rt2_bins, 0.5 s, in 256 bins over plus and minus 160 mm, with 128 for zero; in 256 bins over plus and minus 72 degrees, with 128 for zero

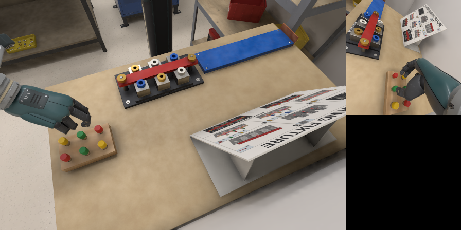R 477 -421 969, 0 1 -100, 43 90 1, 36, tips 15 21 124, 24 72 125, 6 72 125, -10 40 66, -21 39 60. Base. Camera 757 -259 1386, -43 17 -89, 37 93 0

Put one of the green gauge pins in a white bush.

0 135 119 105 128 128 122 159 128 128 128 128 128 128 128 128 128 128 128 128 128 128 128 128 128 128
